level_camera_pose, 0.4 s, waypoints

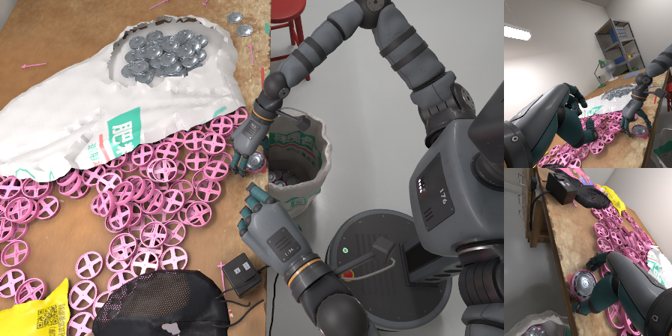R -42 776 431, 1 100 1, -73 1 -69, 78, tips 15 1 125, 24 94 125, 6 94 125, -10 40 66, -22 39 59. L -11 535 211, -26 73 64, 56 65 -51, 14, tips 17 -26 106, 17 -67 107, 6 -44 74, -10 -40 66, -22 -39 59. Camera 1511, -5 88 47, 100 6 0
R489694358501600501427501431078t500500500i500500500m500500500r500500500l500500500 L497634303474573564556565449014t500500500i500500500m500500500r500500500l500500500

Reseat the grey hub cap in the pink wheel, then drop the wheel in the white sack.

R489694358501600501427501431066t500506500i500493501m500493500r500499500 L497634303474573563556565448014t500499499m500500499r500500501l500500501
